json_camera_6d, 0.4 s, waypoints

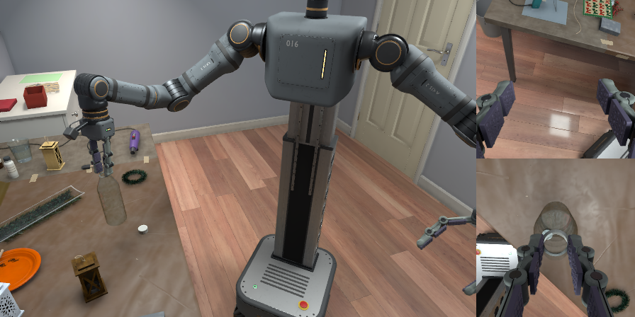R -384 26 938, -3 92 39, -91 -19 37, 25. L 361 186 576, -75 65 10, -47 -63 62, 84. Camera 807, 0 -86 -52
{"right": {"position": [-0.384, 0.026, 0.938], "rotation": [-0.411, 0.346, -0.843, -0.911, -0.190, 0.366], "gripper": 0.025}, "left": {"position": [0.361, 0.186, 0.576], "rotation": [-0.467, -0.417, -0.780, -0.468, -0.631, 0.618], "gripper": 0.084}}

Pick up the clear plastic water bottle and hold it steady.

{"right": {"position": [-0.309, 0.075, 0.857], "rotation": [-0.400, 0.352, -0.846, -0.916, -0.190, 0.354], "gripper": 0.023}, "left": {"position": [0.232, 0.260, 0.621], "rotation": [-0.388, -0.606, -0.694, -0.308, -0.625, 0.718], "gripper": 0.084}}
